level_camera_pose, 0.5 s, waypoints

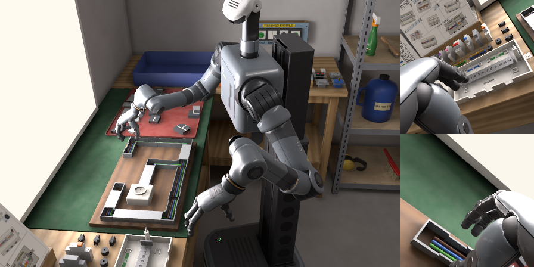R -344 954 1473, 7 100 -1, -99 7 11, 49, tips 17 15 124, 27 79 125, 6 80 124, -13 40 67. L -1 815 815, 0 100 0, 99 0 17, 96, tips 17 13 122, 29 -106 123, 6 -107 125, -18 -107 121. Base. Camera 1839, -2 54 84, 100 4 0
R414738618507600499401507511049t500500500i500500500m500500500r500500500 L500704454500600500599500517096t500500500i500500500m500500500r500500500 B500500500

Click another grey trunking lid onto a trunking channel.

R397739665501600500401501513049i500501500
